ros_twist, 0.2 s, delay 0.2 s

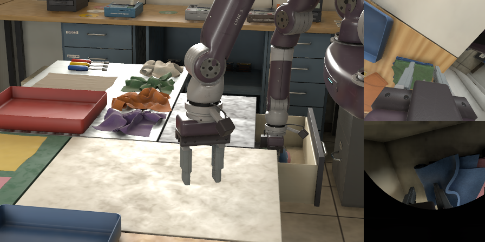R 239 -371 674, -1 10 -99, 1 -99 -10, 48. L 412 330 974, 0 0 -100, -94 -35 0, 50. Base. Camera 329 1336 1456, 11 -93 -34, -99 -13 2

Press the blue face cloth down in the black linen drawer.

right_twist: {linear: {x: 0.000, y: 0.035, z: -0.001}, angular: {x: 0.00, y: 0.00, z: 0.00}}
right_gripper: {position: 0.048}
left_twist: {linear: {x: 0.000, y: 0.000, z: 0.000}, angular: {x: 0.00, y: 0.00, z: 0.00}}
left_gripper: {position: 0.050}
cmd_vel: {linear: {x: 0.000, y: 0.000}, angular: {z: 0.00}}
